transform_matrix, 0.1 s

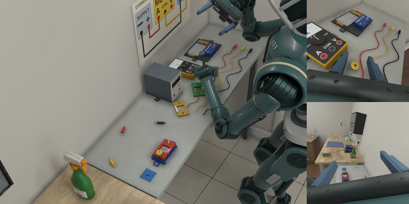R 372 44 457, 35 94 -7, 87 -29 40, 110. L 466 -156 56, 27 -79 -55, -94 -33 0, 48. Base. Camera -97 1224 1214, 40 -62 -67, -87 -48 -9
right matrix: -0.358 0.867 0.347 0.372 0.201 -0.292 0.935 0.044 0.912 0.404 -0.070 0.457; gripper: 0.110
left matrix: 0.181 -0.945 0.273 0.466 -0.516 -0.327 -0.792 -0.156 0.837 0.003 -0.547 0.056; gripper: 0.048
base: 0.000 0.000 0.000

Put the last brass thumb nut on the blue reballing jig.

left matrix: 0.181 -0.945 0.273 0.465 -0.516 -0.327 -0.791 -0.156 0.837 0.002 -0.547 0.051
